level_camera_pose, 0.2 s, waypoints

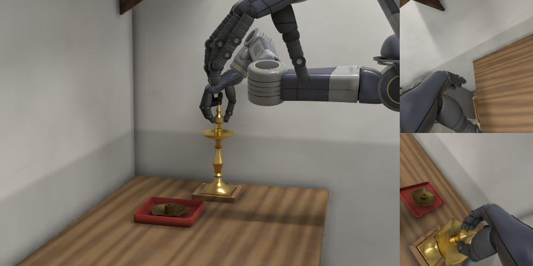R 55 299 1671, 0 100 0, -99 0 -12, 22, tips 15 28 124, 23 65 125, 6 66 125, -10 40 63, -21 39 56. L 77 83 785, 0 100 0, 100 0 7, 96, tips 15 12 123, 21 -106 124, 4 -106 125, -13 -107 122, -28 -104 102. Base. Camera 528, 0 20 98, 100 -1 0
R514575668500600500401500488022t500500500i500500500m500500500r500500500l500500500 L519521446500600500600500507096t500500500i500500500m500500500r500500500l500500500 B500500500

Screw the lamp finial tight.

R514575668501600500401501486008t501522493i498490497m500491497r500500498l501500499
